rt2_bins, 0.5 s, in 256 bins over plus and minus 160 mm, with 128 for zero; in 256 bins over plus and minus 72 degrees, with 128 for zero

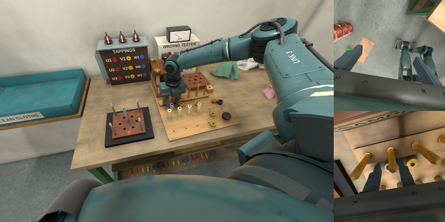R 507 -304 36, 0 0 -100, -24 -97 0, 36. L 332 365 313, 0 0 -100, 0 -100 0, 110. Base. Head -30 48. Camera 98 -39 514, 58 -34 -74, -50 -87 0

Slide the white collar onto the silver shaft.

0 128 128 128 128 128 128 255 128 128 128 128 128 128 0 128 128 128 128 128
